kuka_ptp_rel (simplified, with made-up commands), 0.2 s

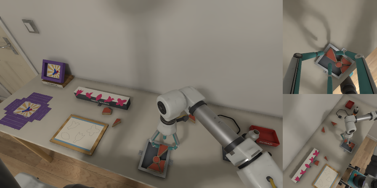R joints -27 107 56 120 -73 94 40, 442 -295 67, -1 0 -100, -100 -7 1, 48, tips 0 -31 199, 26 15 200, -26 15 199. Torso joints 153. Base. Camera 123 -298 721, 67 22 -71, 27 -96 -4

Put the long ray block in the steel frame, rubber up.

PTP_REL {A1 -1.68, A2 5.05, A3 -0.92, A4 -6.28, A5 0.59, A6 -2.73, A7 -0.66}
GRIP(48.3)
